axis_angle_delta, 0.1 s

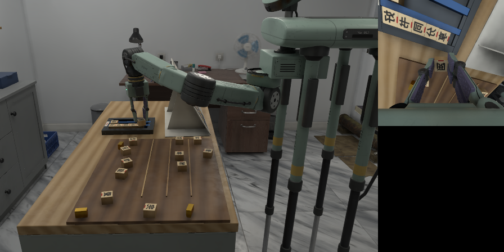R 716 -33 86, -5 -2 -100, -93 -35 5, 29. Base. Camera 519 1206 508, 0 -94 -35, -100 0 0

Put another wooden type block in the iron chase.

position: 0.9 -0.9 0.0; rotation: 0.00 0.00 -1.00 10.0; gripper: 2.1
base: 0.0 0.0 0.0
